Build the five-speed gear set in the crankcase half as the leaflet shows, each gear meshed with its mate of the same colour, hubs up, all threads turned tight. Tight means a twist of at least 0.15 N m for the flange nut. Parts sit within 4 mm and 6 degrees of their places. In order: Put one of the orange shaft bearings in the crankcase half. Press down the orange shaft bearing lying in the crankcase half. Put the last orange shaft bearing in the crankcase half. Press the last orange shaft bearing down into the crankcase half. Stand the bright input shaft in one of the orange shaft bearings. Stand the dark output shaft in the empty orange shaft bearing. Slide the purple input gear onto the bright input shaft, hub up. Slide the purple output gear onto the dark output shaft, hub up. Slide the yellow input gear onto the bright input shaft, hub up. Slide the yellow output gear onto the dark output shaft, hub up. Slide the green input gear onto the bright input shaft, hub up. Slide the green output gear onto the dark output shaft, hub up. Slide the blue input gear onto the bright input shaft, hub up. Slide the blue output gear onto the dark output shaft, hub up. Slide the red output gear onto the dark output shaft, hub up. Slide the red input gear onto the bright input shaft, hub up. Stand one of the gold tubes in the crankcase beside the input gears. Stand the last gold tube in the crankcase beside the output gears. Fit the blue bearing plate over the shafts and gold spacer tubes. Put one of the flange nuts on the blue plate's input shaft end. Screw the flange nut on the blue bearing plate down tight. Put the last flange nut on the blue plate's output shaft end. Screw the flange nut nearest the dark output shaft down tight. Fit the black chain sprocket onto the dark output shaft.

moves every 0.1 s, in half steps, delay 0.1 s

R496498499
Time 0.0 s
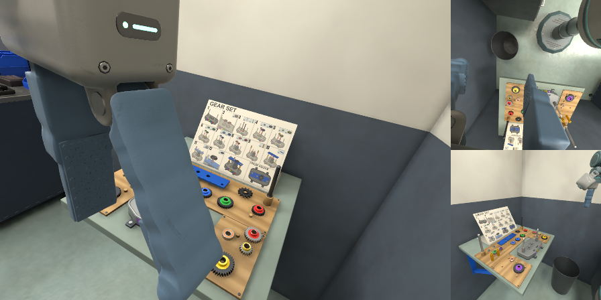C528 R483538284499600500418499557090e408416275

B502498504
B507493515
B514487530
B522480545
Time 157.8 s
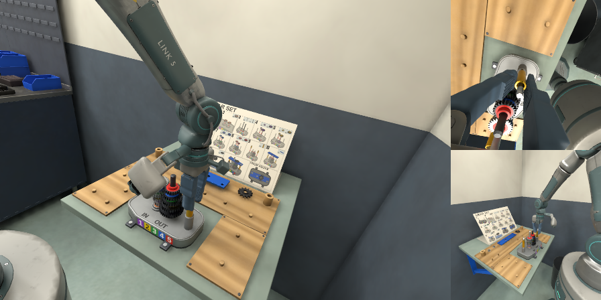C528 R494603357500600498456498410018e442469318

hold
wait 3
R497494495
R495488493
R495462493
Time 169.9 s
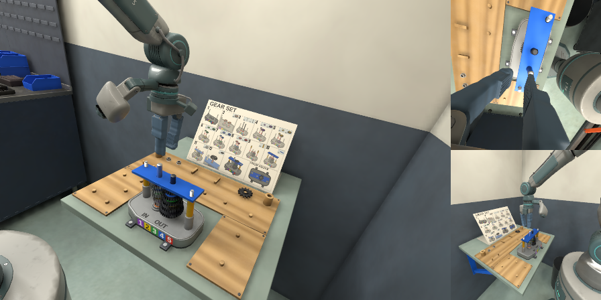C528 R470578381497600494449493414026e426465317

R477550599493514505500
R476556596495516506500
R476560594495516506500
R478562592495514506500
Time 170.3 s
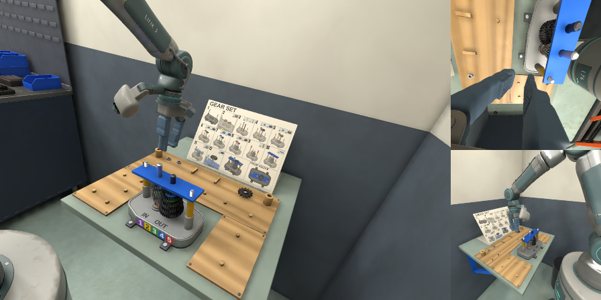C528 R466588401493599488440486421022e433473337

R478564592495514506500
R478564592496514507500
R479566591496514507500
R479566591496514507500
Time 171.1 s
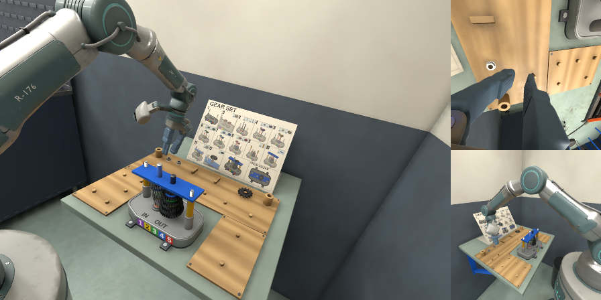C528 R458614439480596481428472436022e440506373

R484540561499510504500
R491520535
R495508512
hold
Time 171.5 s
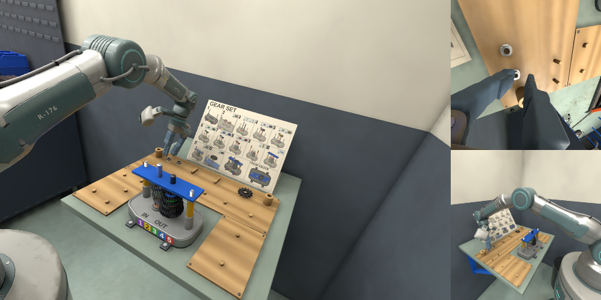C528 R455623452476595480425468442022e441523382

hold
hold
R500516500
R500532500
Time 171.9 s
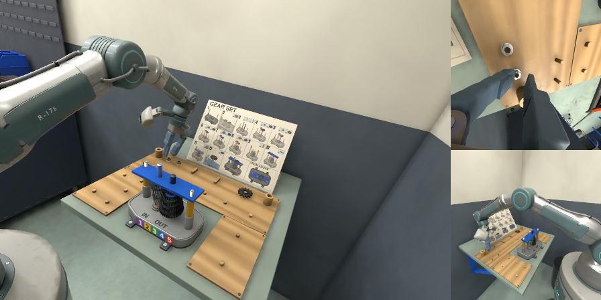C528 R455623452476595480425469442022e441523382

R498538499
R497528497
R498514496
hold
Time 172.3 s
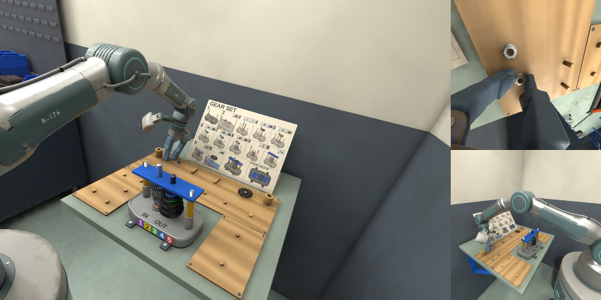C528 R455629453476595481425469442021e442527383

R497506495497500500486
hold
hold
hold
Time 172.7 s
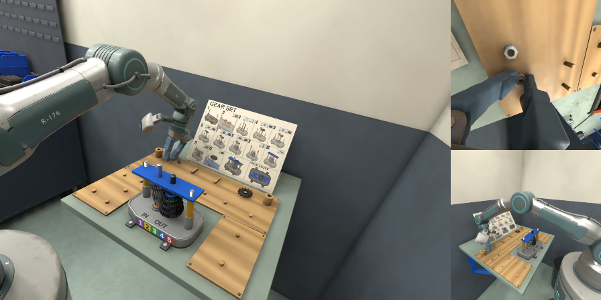C528 R455630453476595480425469442016e442527384

hold
hold
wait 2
R497474495
R496446489
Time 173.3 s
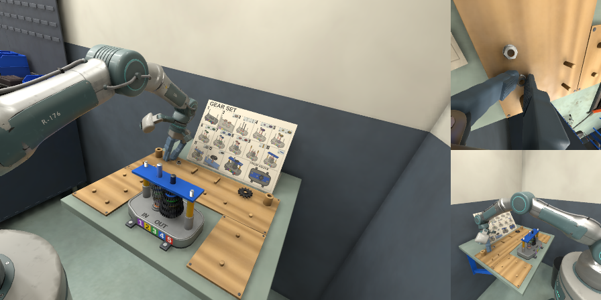C528 R455630453476595480425469442015e442528384

R498416472
R498410451
R499412435
R498422426
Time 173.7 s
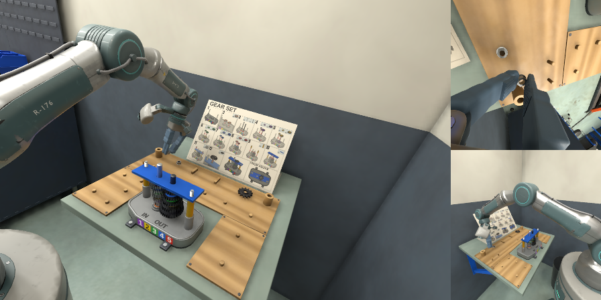C528 R455617448476595480425469442015e441515378

R498430418499498502500
R497436412
R498442408499500502500
R500448406
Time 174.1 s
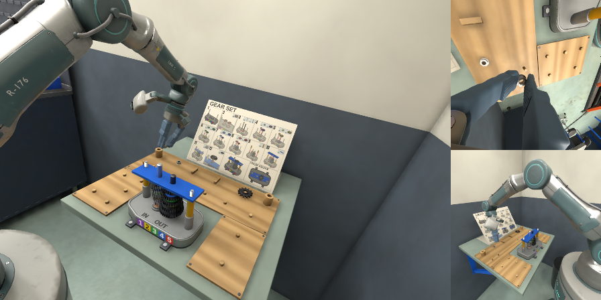C528 R455602432476595481425469441015e439497366

R499452404
R499456401
R499460398
R499466398
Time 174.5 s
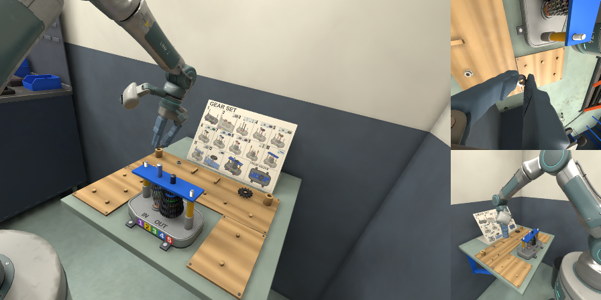C528 R455593413475595481425469442015e436482351

R499472398496500502500
R498478400
R500488412
R500494431
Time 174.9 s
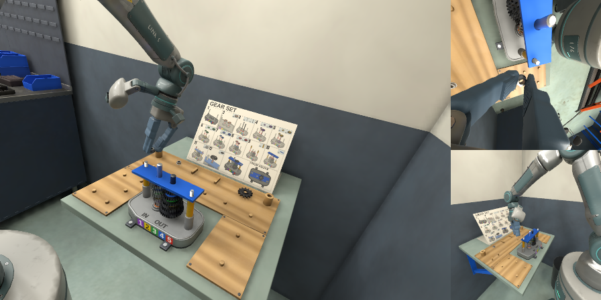C528 R455587392474595480425468442015e433473336

R499498462
R498498485
hold
hold
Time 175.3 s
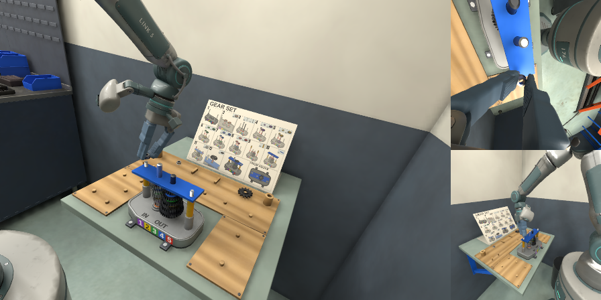C528 R455587383474594479425467442015e432470330

hold
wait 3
R498508499499500502500
R497516500499500504500
R497520500
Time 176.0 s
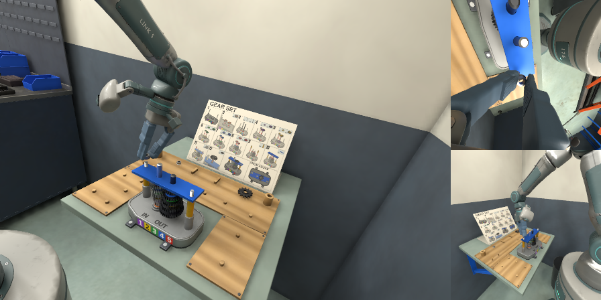C528 R455587383474594479425467442015e432470331

R497516497
R498514496
R498518496
R498520496
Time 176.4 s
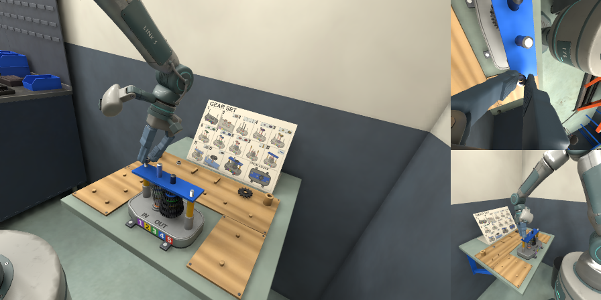C528 R455590384473594479426465443015e434471333

hold
hold
R497506495
R497496495
R497494495
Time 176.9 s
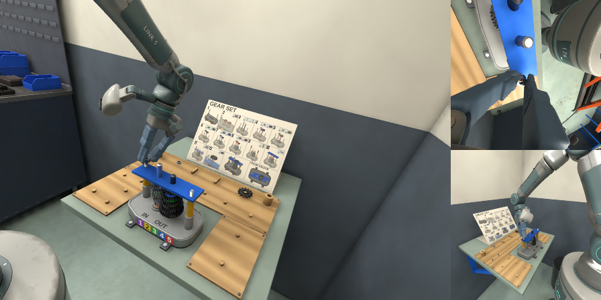C528 R455590384472594479426465443015e434472333

hold
R495498496
R497504497
R497508497
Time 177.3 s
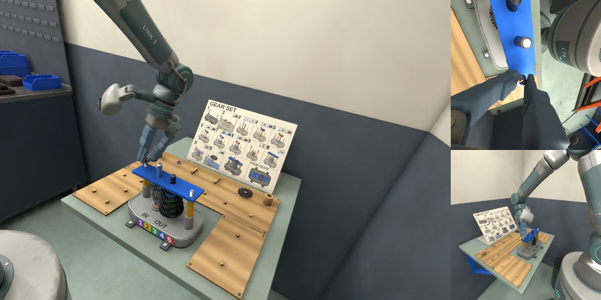C528 R455590383472594479426465443015e433471332

R498510499
R498510499
R498508499
hold
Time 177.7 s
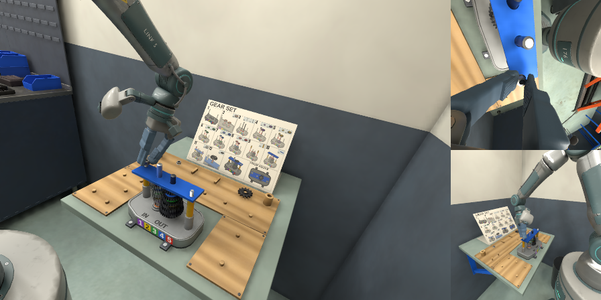C528 R455592383472594479426465443015e434472333

hold
hold
R498498496498500499510
R498498496500500500509
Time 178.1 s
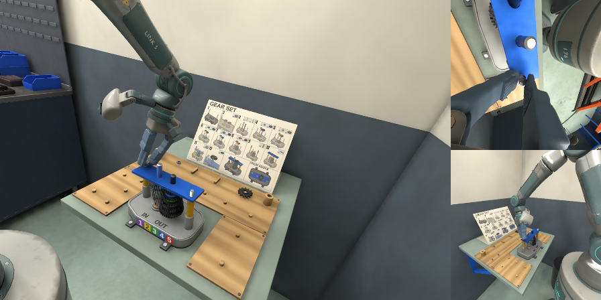C528 R455593383472594478426465443015e434472334

hold
R498498499501500498500
hold
hold
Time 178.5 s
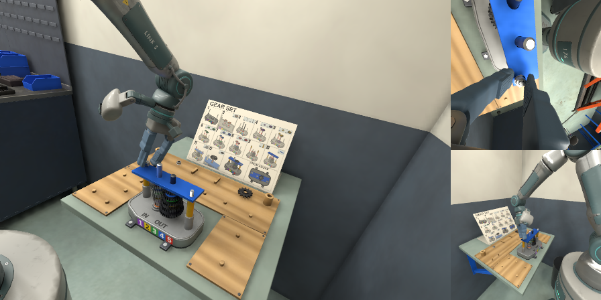C528 R455593383473594478426465443024e434472334

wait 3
R495496496
R494494495501500498503
R497496492509500489500
R501498490516500479506
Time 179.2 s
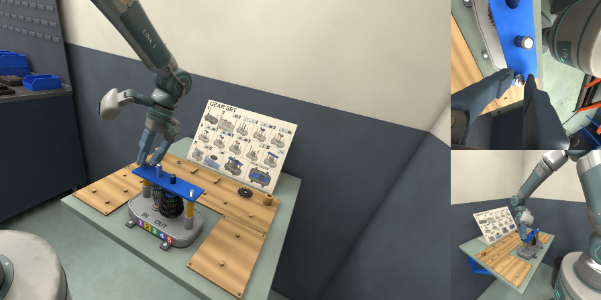C528 R455592383474594479426466442027e434472333

R503502487520500475500
R506504490521500473500
R508508491521500473500
R507508492518500476500
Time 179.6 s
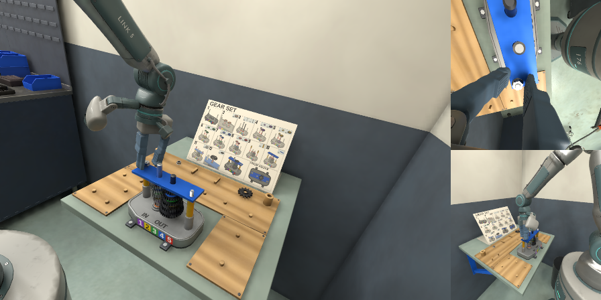C528 R456594381491599492422488439030e428467324

R510504498512500484500
R513500509
R504498520
R492498530
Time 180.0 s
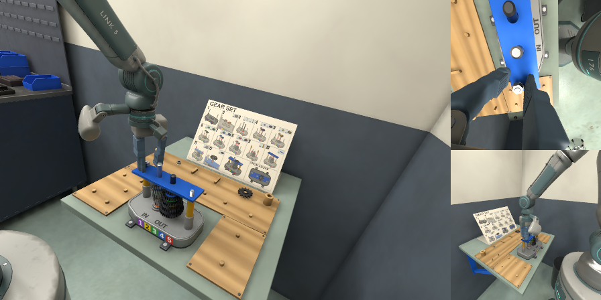C528 R457595380500600499421499439030e424465320

R483498541
R480498544
R481498528
R490498502
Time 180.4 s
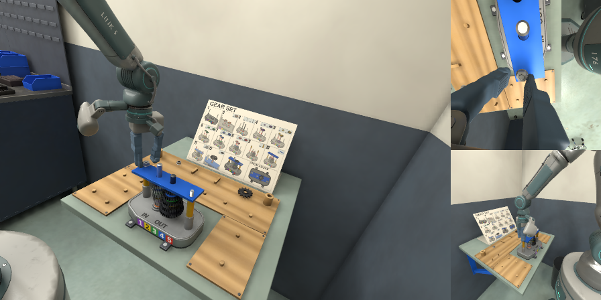C528 R453595386500600498421499439030e424466323

R514498469
R532498448
R536498462
R524498494
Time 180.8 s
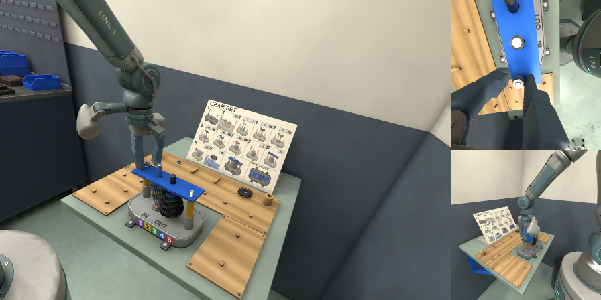C528 R456595381500600499421500439030e424465320

R503498518
R489498533
R482498545
R479498545
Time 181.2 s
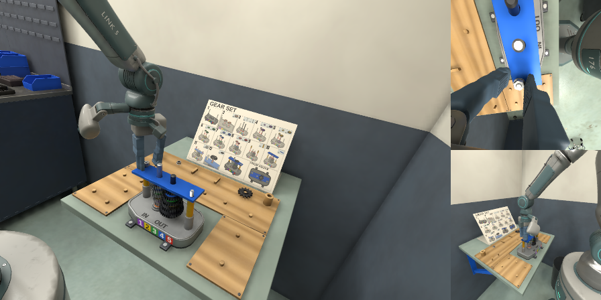C528 R455595383500600498421498438030e425466322

R481498528
R489498504
R512498471
R531498450
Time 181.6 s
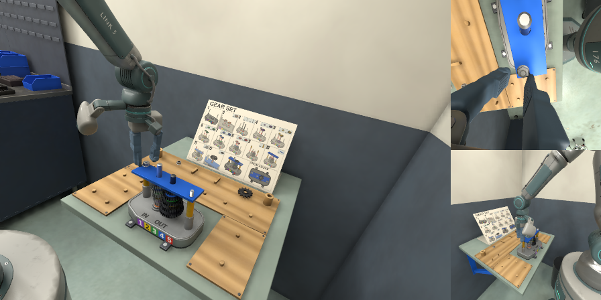C528 R452595386500600499421499439030e423466323

R536498462
R525498493
R503498518
R489498533
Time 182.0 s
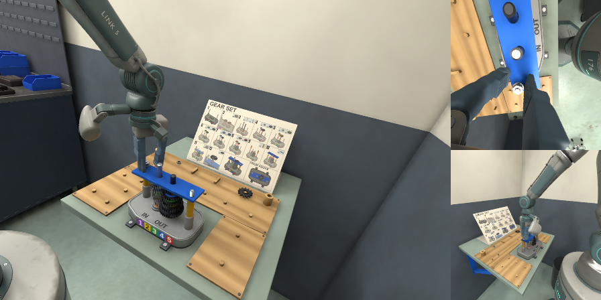C528 R457595380499600498421499438030e425465320

R482498545
R478498547
R479498530
R489498504
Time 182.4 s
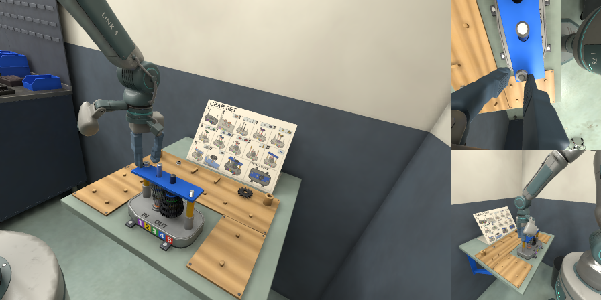C528 R453595386500600498421498439030e424466324

R512498471
R531498450
R535498464
R524498494
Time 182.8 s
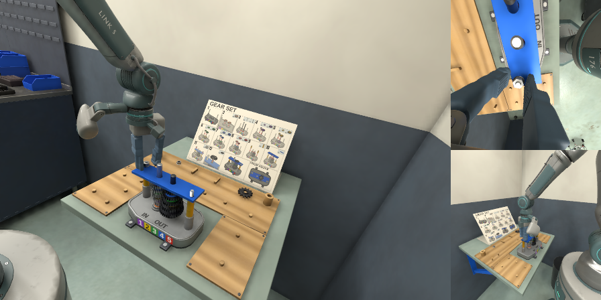C528 R456595381500600499421500439030e424465320

R503498521
R491498535
R483498544
R480498544
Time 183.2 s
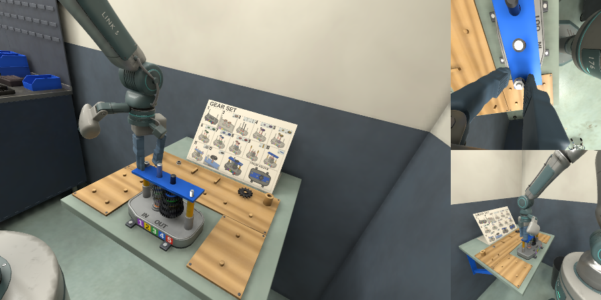C528 R455595383499600498421498438030e425466322

R481498528
R489498506
R510498474
R529498451
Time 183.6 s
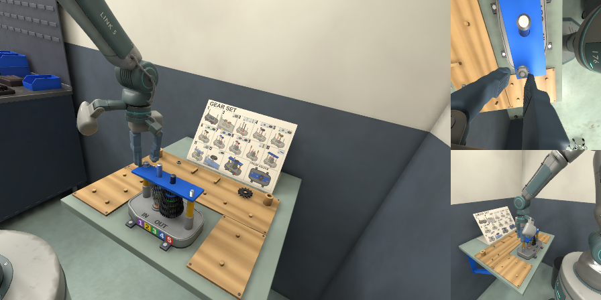C528 R453595386500600499421499439030e423466323

R535498464
R524498494
R504498520
R491498532
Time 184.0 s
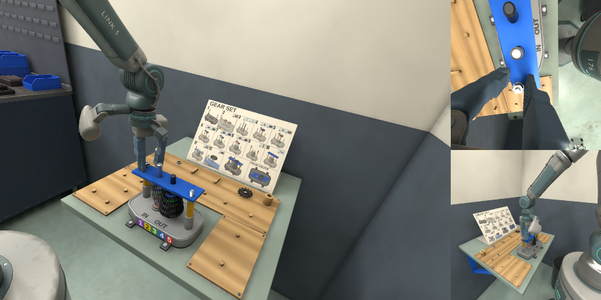C528 R457595380499600498421499439030e425465320

R482498545
R478498547
R479498530
R488498505
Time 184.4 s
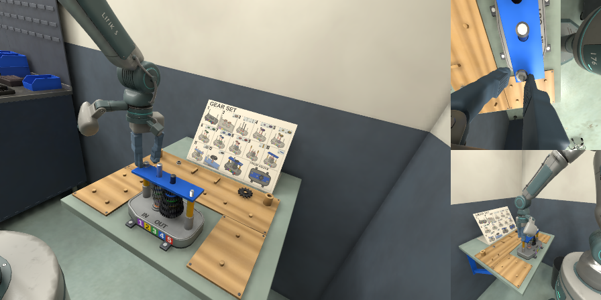C528 R453595386500600498421498439030e424466324

R511498472
R529498451
R535498464
R524498494
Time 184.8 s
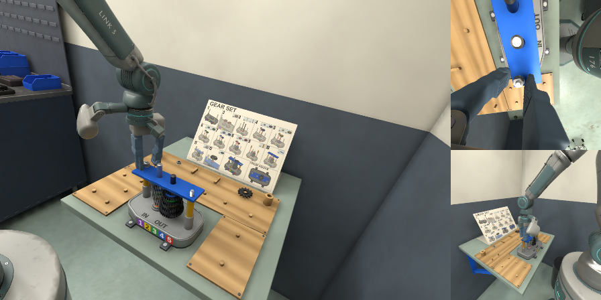C528 R456595381500600499421500439030e424465320

R504498520
R491498532
R483498544
R479498545
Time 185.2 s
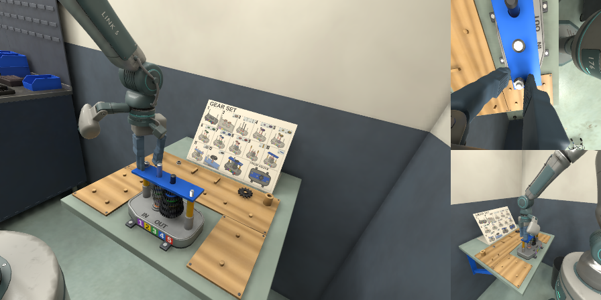C528 R455595383499600498421498438030e425466322

R481498528
R489498506
R511498472
R528498450
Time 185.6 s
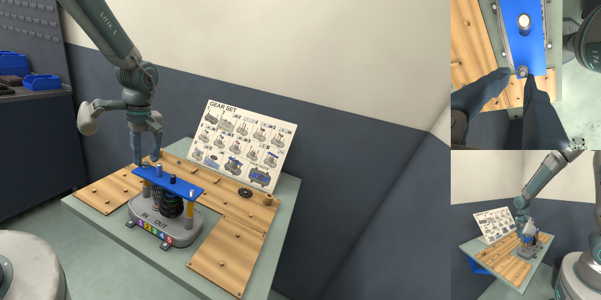C528 R452595386500600499421499439030e423466323

R527498457
R512498481
hold
hold
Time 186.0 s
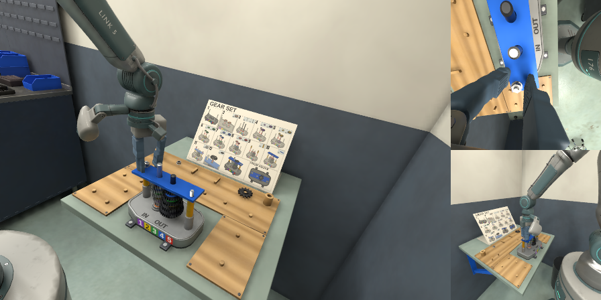C528 R457595380500600499421500439030e424465319

hold
hold
R506498505
R512498511
R504498520
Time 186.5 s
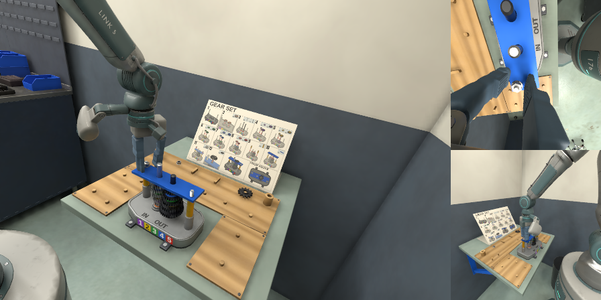C528 R457595380500600499421500439030e424465320

R492498530
R483498541
R477498544
R481498528
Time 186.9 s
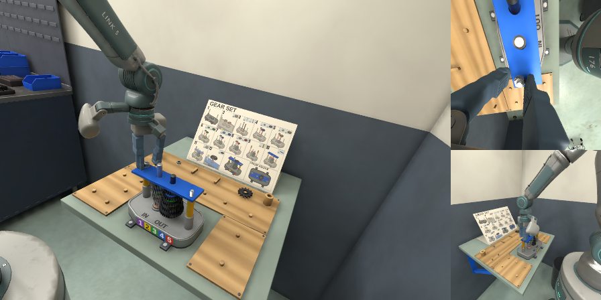C528 R455595383500600498421498439030e424466323

R490498502
R512498471
R531498450
R536498462
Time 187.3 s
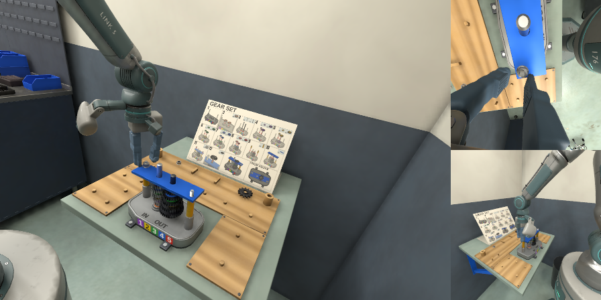C528 R453595385500600499421499439030e423466322

R525498493
R504498520
R491498532
R482498545
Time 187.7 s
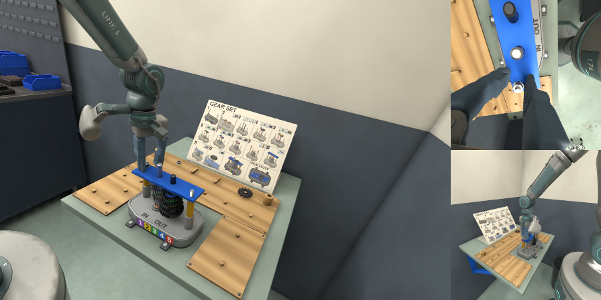C528 R457595381499600498421498438030e425466321

R479498545
R481498528
R489498504
R512498471
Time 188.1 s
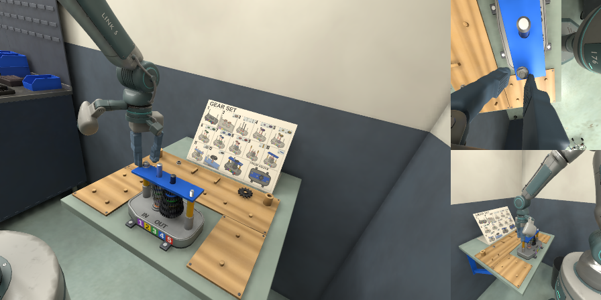C528 R452595387500600498421498439030e424466324

R531498450
R535498464
R524498494
R504498520
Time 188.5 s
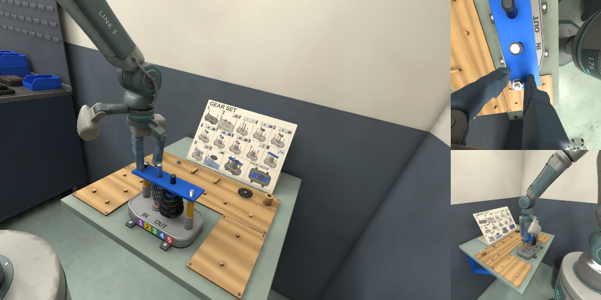C528 R457595380500600499421500439030e424465320

R491498532
R481498542
R478498547
R479498530
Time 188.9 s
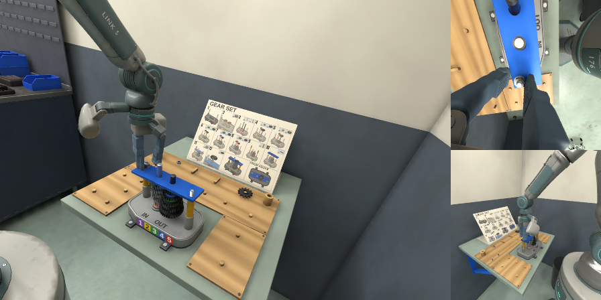C528 R455595383499600498421498439030e424466323

R489498506
R511496475
R528496450
R527498457
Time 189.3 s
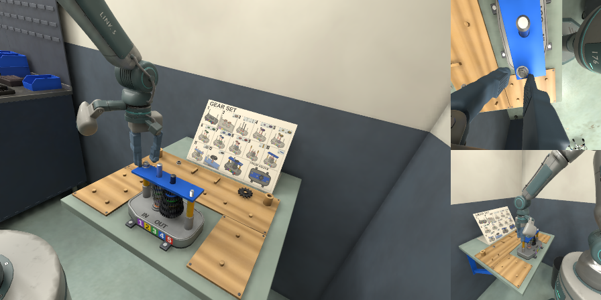C528 R453595385500600499421499439030e423466322

hold
R498498499
hold
hold
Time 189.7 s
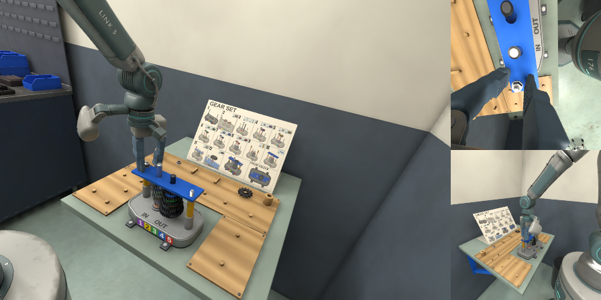C528 R457595380500600499421500439030e424465319

hold
R496492502494502510497
R492486506486504519492
R492486512482504524500
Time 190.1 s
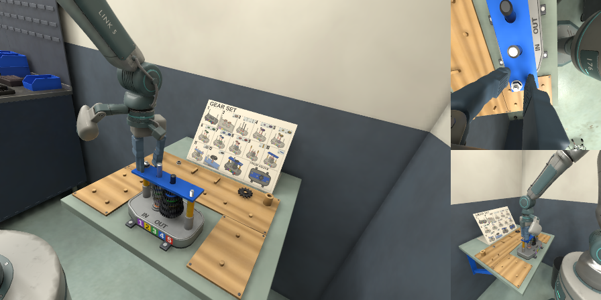C528 R456594380498600498421497439027e424465320

R492492509482504524500
R491496508482504524500
R492498506484504521500
R493504505491504513500
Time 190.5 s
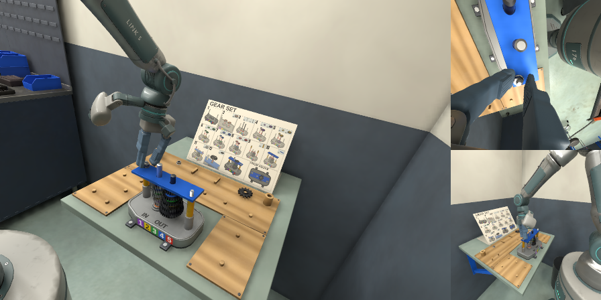C528 R455593382481597485421476443022e430469328

R496510499
R497508497
R497504497500500500500
R497504497500500500485
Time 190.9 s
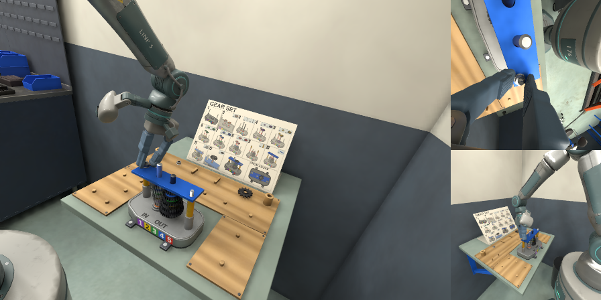C528 R454594383475595482422469446022e433471332

hold
hold
hold
hold
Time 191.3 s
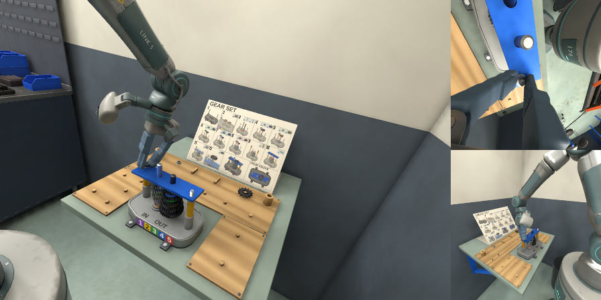C528 R455594383475595482422469446016e433471333

hold
R494500495500500500500
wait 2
R497500497500508500500
R498500499500516500500
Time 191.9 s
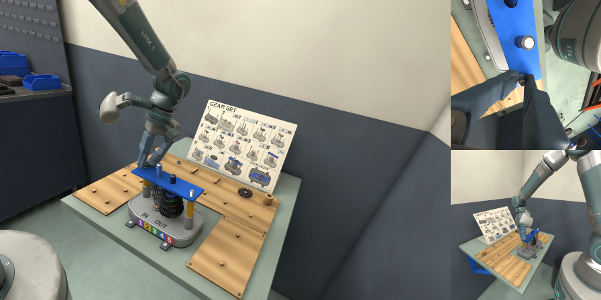C528 R455594383474595481422468446015e434472333

R498500499501520498500
R497500500501520498500
R497500500500516497500
R498498499500496500500
